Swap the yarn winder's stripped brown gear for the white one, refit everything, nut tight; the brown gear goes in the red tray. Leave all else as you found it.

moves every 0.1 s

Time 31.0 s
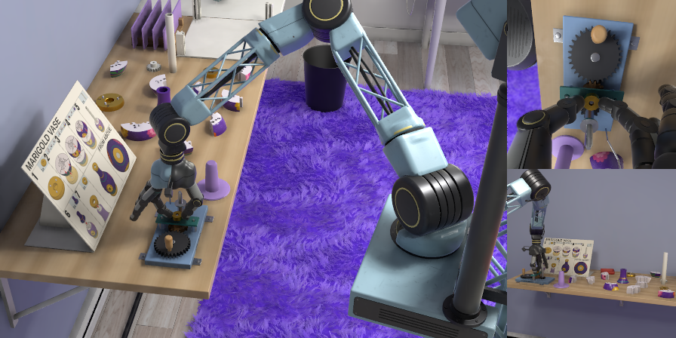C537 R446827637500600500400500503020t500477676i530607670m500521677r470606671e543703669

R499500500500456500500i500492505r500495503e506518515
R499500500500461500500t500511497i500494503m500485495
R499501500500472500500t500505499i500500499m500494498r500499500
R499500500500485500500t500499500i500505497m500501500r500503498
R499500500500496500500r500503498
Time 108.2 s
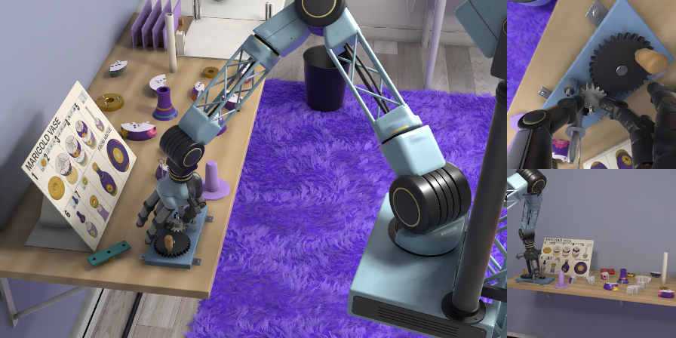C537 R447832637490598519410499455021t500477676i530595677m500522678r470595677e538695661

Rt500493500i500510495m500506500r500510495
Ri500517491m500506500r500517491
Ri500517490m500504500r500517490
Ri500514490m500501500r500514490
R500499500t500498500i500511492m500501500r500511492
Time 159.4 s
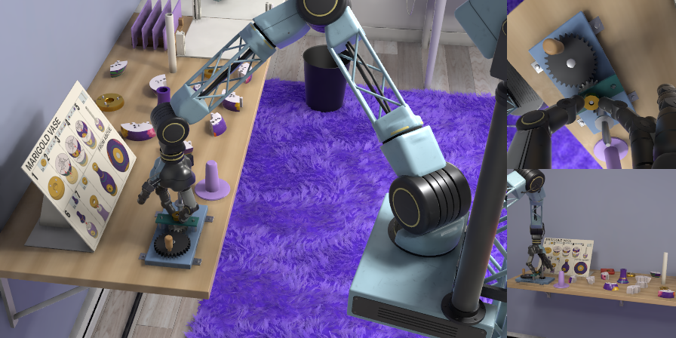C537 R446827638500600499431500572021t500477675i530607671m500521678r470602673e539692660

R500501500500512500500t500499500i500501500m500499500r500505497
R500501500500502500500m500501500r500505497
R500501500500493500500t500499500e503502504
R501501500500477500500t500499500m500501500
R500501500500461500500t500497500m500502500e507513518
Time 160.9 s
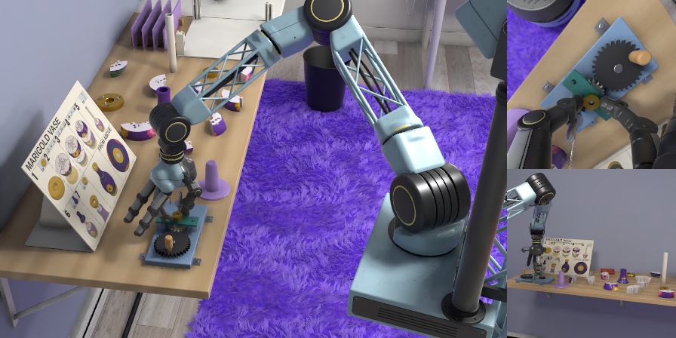C537 R446827638500600500416500446023t500476677i530624657m500522679r470624657e544707675

Rt500507497i500495504m500489496r500495504
Rt500512495i500493506m500482493r500493506
R500501500500510500500t500513495i500492506m500481492r500492506
R500501500500527500500t500514495i500492506m500481492r500492506e498488491
R500501499500541500500i500492506r500492506
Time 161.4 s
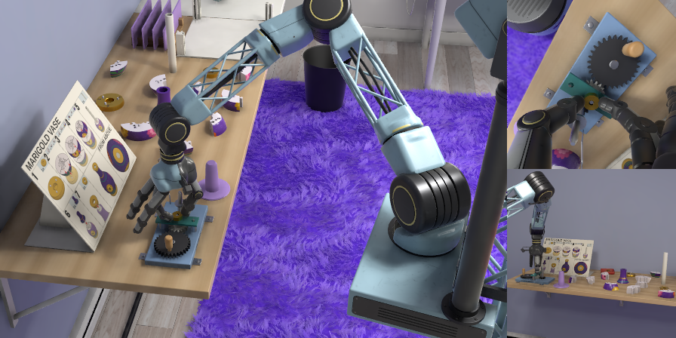C537 R446827638500600500405500468021t500477676i530614665m500521678r470614665e543705673

R500501500500547500500i500492505m500481493r500492505e496480483
R500500500500548500500i500492505r500492505
R500501500500548500500i500492505r500492505e496481482
R500501500500547500500i500492505r500492505
R500501500500544500500i500492505r500492505e496483482
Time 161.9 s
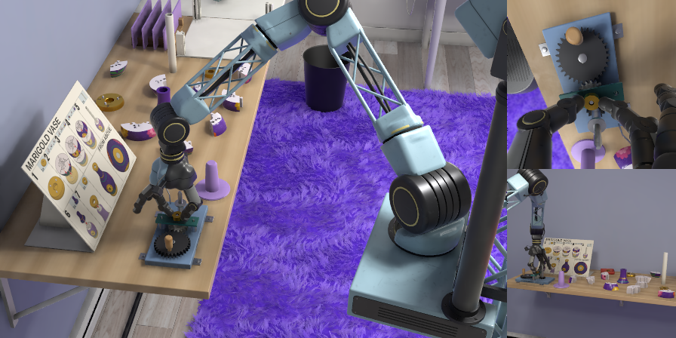C537 R446827638500600499412500548021t500477676i530602673m500521678r470602673e540696664

R500501500501540500500t500512496i500494503m500483494r500494503
R500501500500529500500t500505498i500500499m500492497r500500499
R500500500500516500500t500499500i500505497m500500501r500505497e500493493
Rm500501500
R500501500500497500500
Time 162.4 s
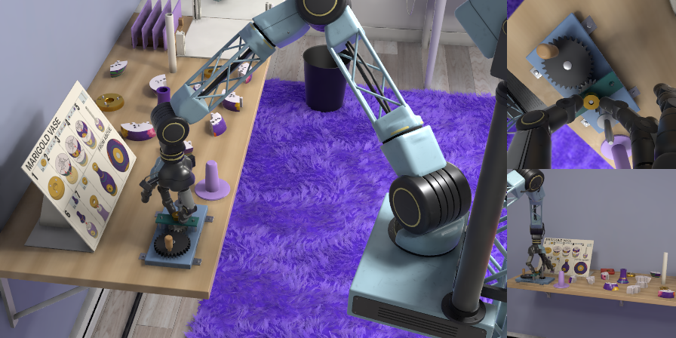C537 R446827638500600500435500576024t500475676i530603672m500523678r470603672e538691659

R500502499500482500500t500500499
R500502500500465500500t500498500m500501500e507511515
R500501500500454500500t500495500i500504498m500505500r500504498
R501501501500450500500i500512492r500512492e509518522
R500501500500450500500i500515489m500503500r500515489
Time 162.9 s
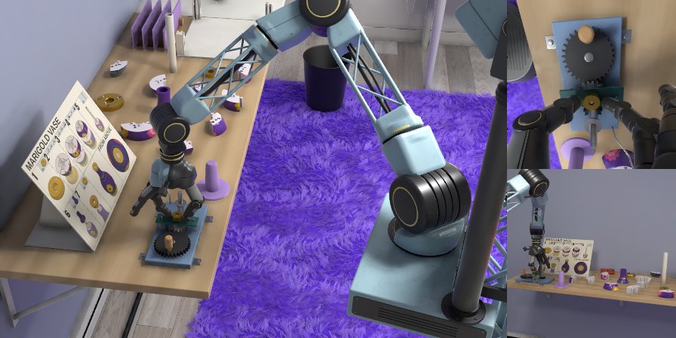C537 R446827637500600500402500518033t500471676i530611667m500527678r470611668e541697666

R500501500500452500500i500514490r500514490e507519520
R500501500500453500500t500501500i500511491m500499500r500511491
R500501500500459500500t500505500i500506495m500495500r500506495e506517515
R500502500500467500500
R500501500500479500500t500505500m500495500
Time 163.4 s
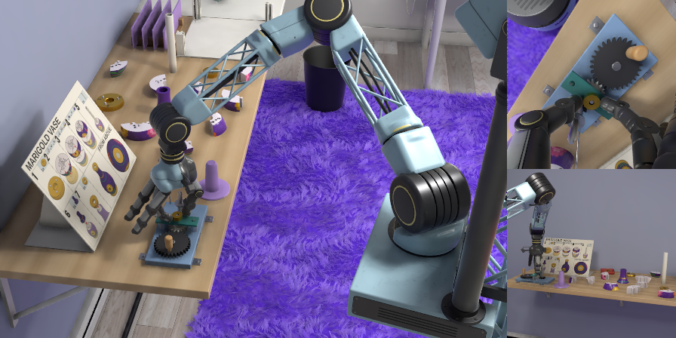C537 R446827638500600500414499449026t500474676i530624657m500524678r470621660e544707674

Rt500505500m500499500
R500501500t500503499i500499501m500495498
Rt500507497i500494505m500487495r500499500
R500501500500513500500t500511495i500493506m500480492r500496504
R500501500500531500500t500512495i500492506r500493505e498487490
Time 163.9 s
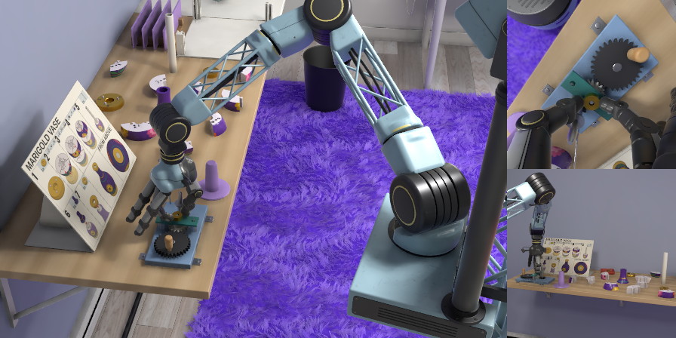C537 R446827638500600500410500456022t500476675i530619662m500522678r470617664e543706674

R500500500500544500500t500512496i500492506m500481493r500493505
R500500500500547500500i500492506r500492506e496480483
R500500500500547500500i500492505r500492505
R500500500500548500500i500492505e496480481
R500500500500548500500i500492505
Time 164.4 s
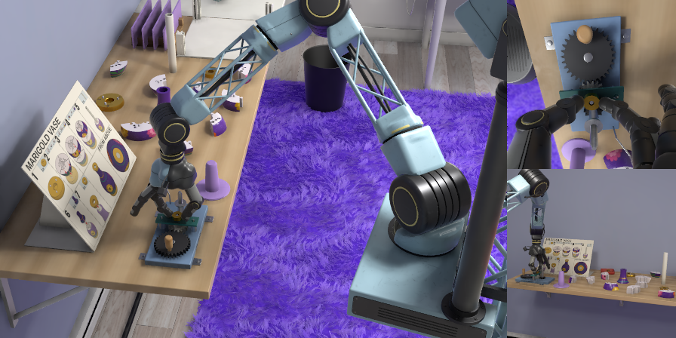C537 R446827638500600500407500537022t500476675i530607670m500522677r470605671e541697666

R500501500500544500500i500492505r500495503e496483482
R500500500500538500500t500509497i500494503m500485495
R501500500500526500500t500504499i500501499m500494498r500499501
R501500500500514500500t500499500i500505497m500501500r500503498
R500501500500503500500
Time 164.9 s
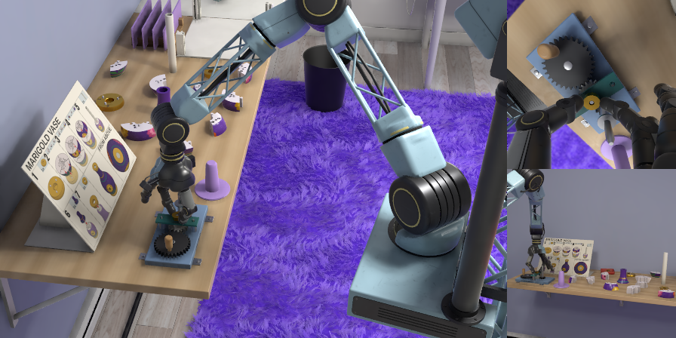C537 R446827637500600500435500576025t500475676i530604672m500524678r470604672e538691659

R500501500500495500500t500499500
R500501500500478500500t500499500m500500499e505507511
R500501500500462500500t500497500m500502500
R500502501500453500500m500503500e508518521
R500502499500450500500i500505497r500505497
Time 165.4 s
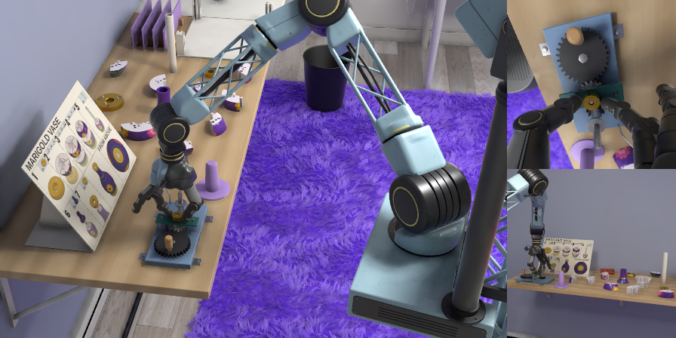C537 R446827638500600500405500532030t500472676i530606671m500526678r470605671e540696664

R500501500500451500500t500498500i500512492r500512492e508519520
R500500500500452500500i500514490r500514490
R500501500500453500500t500502500i500514489m500499500r500514489e507518518
R500501500500460500500t500505500m500496500
R500502500500469500500
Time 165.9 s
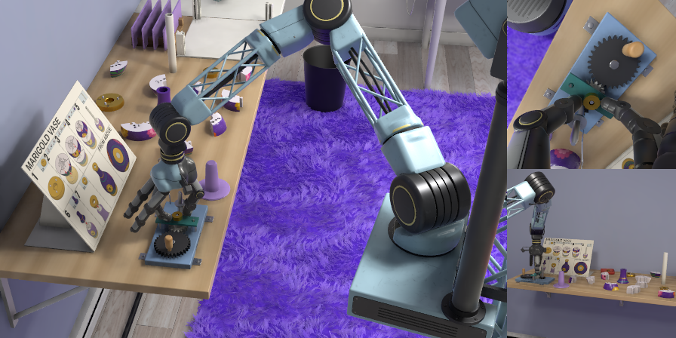C537 R446827638500600500410500456027t500474676i530624658m500524678r470623658e543706674

R500501500500482500500t500505500m500496500r500502498
Rt500505500m500500501
R500501500t500504499i500499501m500495499r500499501
Rt500508497i500494505m500487495r500493506
Rt500512495i500493506m500480492
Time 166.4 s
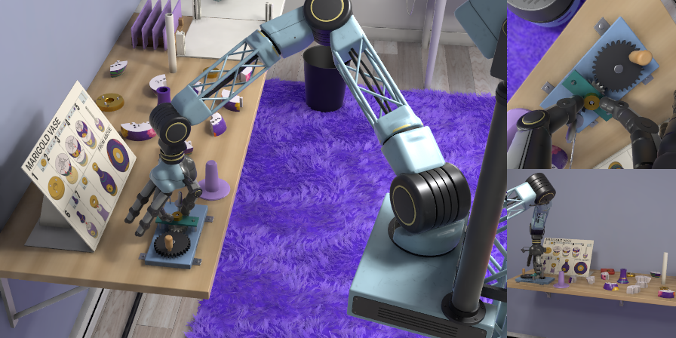C537 R446827638500600500416500446023t500476676i530621660m500522678r470621660e544707675

R500501500500508500500i500492506m500482493r500492506e500498499
R500501500500525500500t500512495i500492506m500481493r500492506
R500501500500540500500t500512496i500492506r500492506e498483487
R500500499500547500500i500492505r500492505
R500500500500548500500i500492505r500492505e496480482
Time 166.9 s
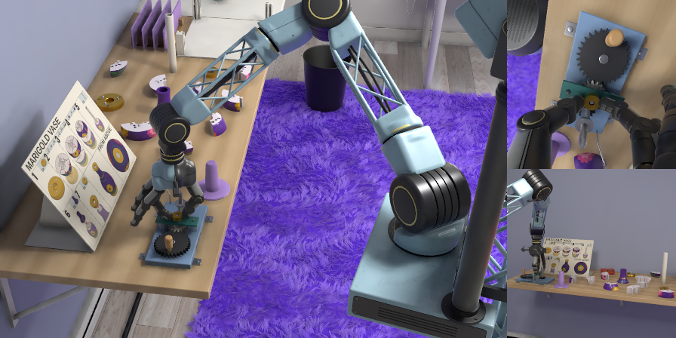C537 R446827638500600500400500499021t500477675i530609669m500521677r470608669e542702670

R500501500500547500500i500492505r500492505
R500501500500547500500i500492505r500492505e496481481
R500500500500545500500i500492504r500493504
R500501500500541500500i500494503m500483494r500496502e496484483
R500500500500530500500t500505498i500499500m500492497r500501500
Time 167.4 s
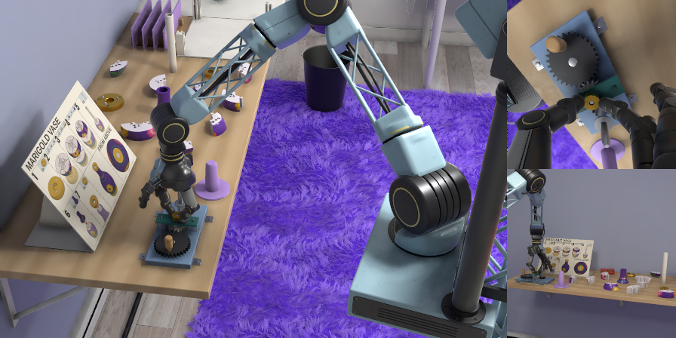C537 R446827637500600500428500569021t500477676i530598675m500521677r470599675e539693661

R500501500500517500500t500500499i500505498m500500501r500504498
R500501500t500499500m500501500r500503498
R500501500501498500500
R500501500500484500500t500499500m500501499e504505507
R500501500500467500500t500499500
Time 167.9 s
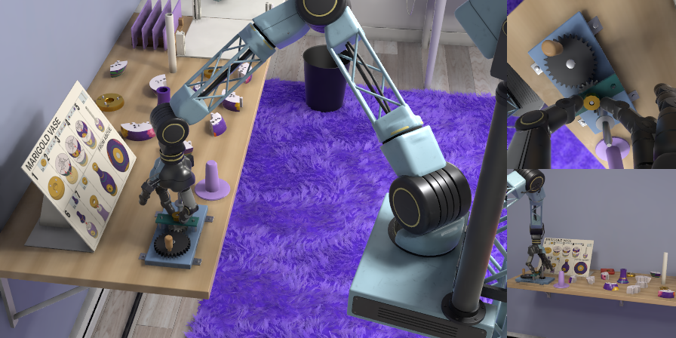C537 R446827637500600500429500570025t500475676i530603672m500524678r470602673e539692660

R500501501500455500500t500496500m500503500e509516521
R500501500500451500500t500496500m500503500
R500502500500452500500i500502498m500502500r500503499e508519520
R500502500500453500500i500511492r500512492
R500501500500453500500i500515490r500514490e507518518
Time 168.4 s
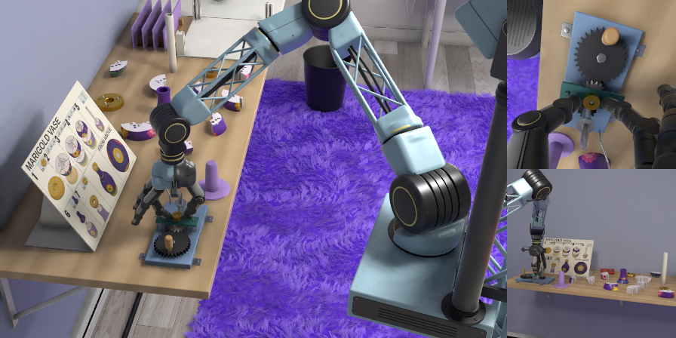C537 R446827638500600500401500488032t500471676i530610668m500526677r470610669e542702670

R500501499500457500500t500504500i500518487m500498501r500518486
R500502500500465500500t500505500m500497501
R500501500500477500500m500496500e503509507
R500501499500489500500t500505500m500495500r500502498
R500501500t500501500m500495500
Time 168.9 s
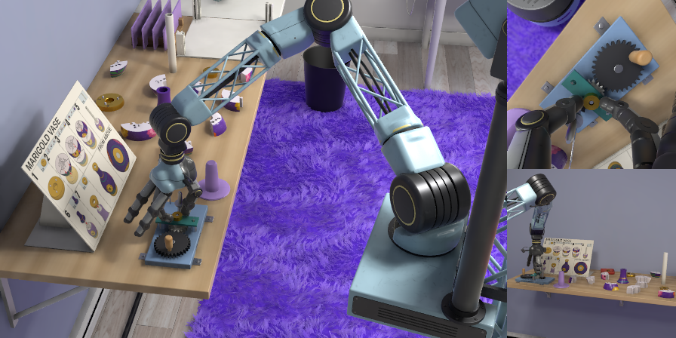C537 R446827638499600500416500446024t500476676i530624657m500522678r470624657e544708675

Rm500499500
R500501500500511499500t500505498i500498502m500492497r500497502
R500501500500528500500t500510496i500493506m500486494r500494505
R500501500500541500500t500513496m500482493r500492506e497482486
R500500500500546500500i500492506r500492506
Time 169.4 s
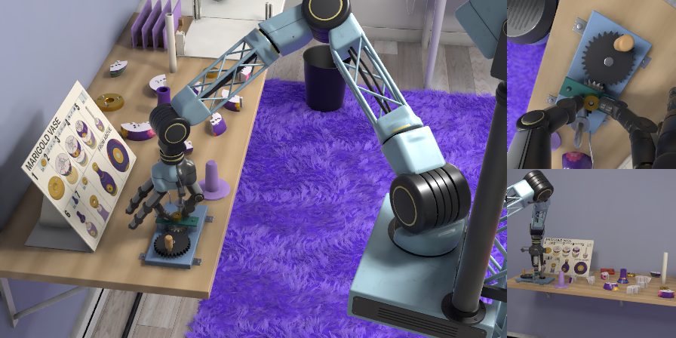C537 R446827637500600500401500484020t500477675i530618663m500521677r470618662e542704672

R500501500500547500500t500512496i500492506m500482493r500492506e497480483
R500500500500548500500i500492506r500492505
R501501500500548500500i500492505r500492505e497481482
R501501500500545500500i500492505r500492505
R501501500500540500500t500510496i500495503m500484494
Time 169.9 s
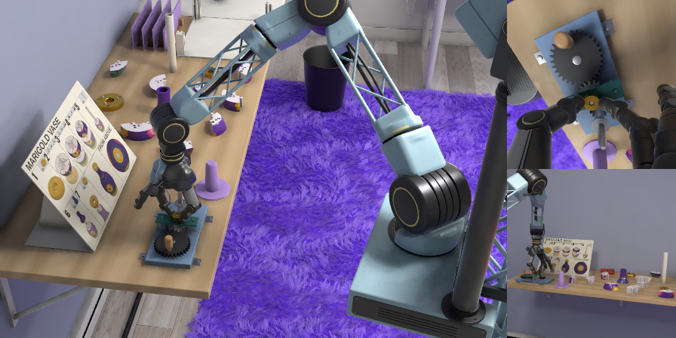C537 R446827637500600500420500561020t500477675i530606671m500521678r470606670e540695663

R500500500500529500500t500504499i500501500m500492498r500499500e498487487
R500500500500516500500t500499500i500505497m500499500r500504497
R500501500500504500500m500500499r500505497
R500501500501497500500t500499500m500500499
R500501500500482500500t500499500m500501500e505505507
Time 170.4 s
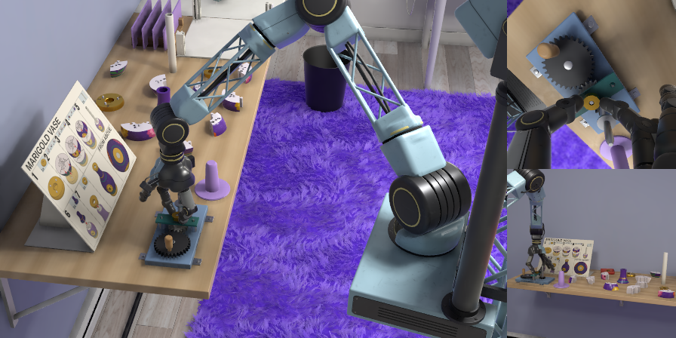C537 R446827637500600500432500573024t500475676i530610669m500523678r470609668e538692659

R500501500500465500500t500498500m500501500
R501501501500454500500t500496500m500504500e509516521
R500501500500452500500
R500501500500452500500m500502500e508518521
R500502499499453500500i500506495m500501500r500507496
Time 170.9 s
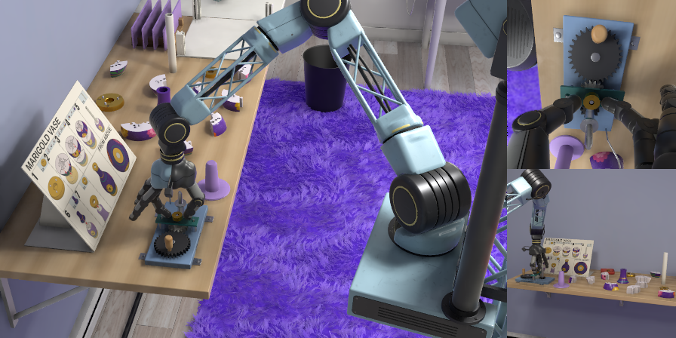C537 R446827637500600500400500502032t500471676i530610668m500526678r470610668e541700668

R500501500500453500500i500514488r500514490e507519518
R500501500500458500500t500504500m500497500r500513490
R500501500500466500500t500505500i500509493m500496500
R500501499500478500500m500496500
R499501500500490500500t500505500m500496500
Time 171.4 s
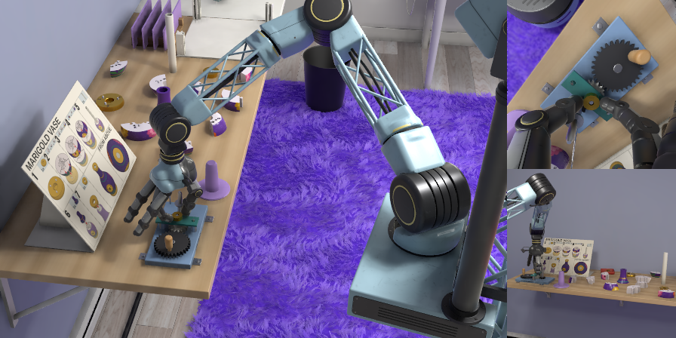C537 R446827637500600500416500446025t500475676i530625656m500523678r470624657e544707675

Rt500499500m500496500
Rt500501500m500499500
Rt500506498i500498502m500493497r500497503
Rt500513495i500495504m500483493r500495504
Rt500523490i500493506m500469485r500493506
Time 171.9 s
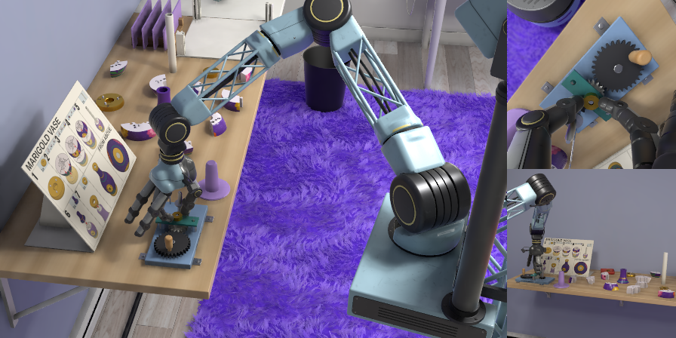C537 R446827637500600500416500446021t500476675i530621660m500521677r470621660e543708675

Rt500531485i500492506m500456475r500492506
Rt500531485i500492506r500492506
R500501500500504500500i500492506m500456475r500492506
R500501500500518500500i500492505r500492505e500493495
R500501500500533500500i500492505r500492505
